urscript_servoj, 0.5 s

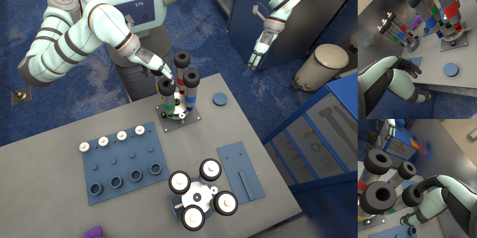R joints 98 44 -41 102 110 -104 64, 516 -8 1097, 4 4 -100, 71 71 6, 70, tips 13 1 105, 20 82 105, 5 84 103. L joints 70 102 -49 104 139 -69 -7, 500 358 1003, 0 0 -100, -71 71 0, 43, tips 13 -11 104, 20 -67 105, 5 -67 105. Torso joints 169. Base. Camera 878 -62 1578, -40 13 -91, 35 94 -2
servoj([1.7029, 0.7716, -0.7174, 1.7731, 1.9173, -1.8156, 1.1112]) # right
rq_move(35) # right
set_thumb([0.013, 0.001, 0.105]) # right
set_index([0.020, 0.082, 0.105]) # right
set_middle([0.005, 0.084, 0.103]) # right
servoj([1.2171, 1.7817, -0.8546, 1.8086, 2.4324, -1.1998, -0.1272]) # left
rq_move(118) # left
set_thumb([0.013, -0.011, 0.104]) # left
set_index([0.020, -0.067, 0.105]) # left
set_middle([0.005, -0.067, 0.105]) # left
set_torso([0.169])
set_base([0.000, 0.000, 0.0000])

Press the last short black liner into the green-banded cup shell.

servoj([1.7734, 0.7768, -0.7435, 1.7106, 2.0160, -1.8664, 1.1137]) # right
rq_move(123) # right
set_thumb([0.013, 0.014, 0.105]) # right
set_index([0.020, 0.066, 0.105]) # right
set_middle([0.005, 0.068, 0.105]) # right
servoj([1.2205, 1.7915, -0.8508, 1.8160, 2.4377, -1.2011, -0.1245]) # left
rq_move(117) # left
set_torso([0.168])
set_base([0.000, 0.000, 0.0003])
